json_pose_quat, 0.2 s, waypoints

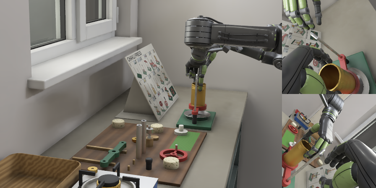R 549 -79 206, 11 58 -81, -15 81 57, 30, tips 15 25 124, 21 69 126, 4 69 125, -12 70 122, -28 72 109. L 489 49 155, 0 0 -100, -62 79 0, 62, tips 15 -8 125, 24 -85 126, 7 -85 126, -10 -40 64, -21 -38 58. Base. Camera -394 1657 588, 57 -78 -25, -80 -60 2
{"right": {"position": [0.549, -0.079, 0.206], "rotation": [0.077, -0.053, 0.949, 0.302], "gripper": 0.030, "thumb": [0.015, 0.025, 0.124], "index": [0.021, 0.069, 0.126], "middle": [0.004, 0.069, 0.125], "ring": [-0.012, 0.070, 0.122], "little": [-0.028, 0.072, 0.109]}, "left": {"position": [0.489, 0.049, 0.155], "rotation": [0.000, 0.325, -0.946, -0.001], "gripper": 0.062, "thumb": [0.015, -0.008, 0.125], "index": [0.024, -0.085, 0.126], "middle": [0.007, -0.085, 0.126], "ring": [-0.010, -0.040, 0.064], "little": [-0.021, -0.038, 0.058]}, "base": [0.000, 0.000, 0.000]}

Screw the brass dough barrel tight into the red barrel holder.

{"right": {"middle": [0.004, 0.070, 0.125]}, "left": {"position": [0.490, 0.050, 0.155], "rotation": [0.001, 0.461, -0.887, -0.001], "thumb": [0.015, -0.009, 0.125], "index": [0.025, -0.085, 0.126], "middle": [0.007, -0.086, 0.126], "ring": [-0.010, -0.040, 0.065], "little": [-0.021, -0.039, 0.059]}}
